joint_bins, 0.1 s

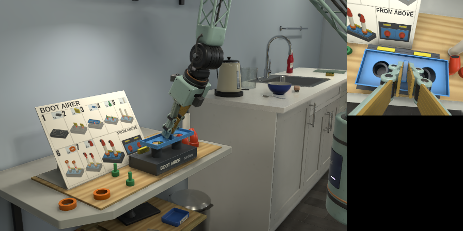R joints -3 38 133 -135 24 -13, 726 -57 140, 43 -26 -86, -50 -86 1, 10. Torso joints 179. Base. Camera 486 1211 518, 17 -96 -24, -99 -17 0

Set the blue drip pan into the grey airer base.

128 128 128 128 128 128 10 128 128 128 128
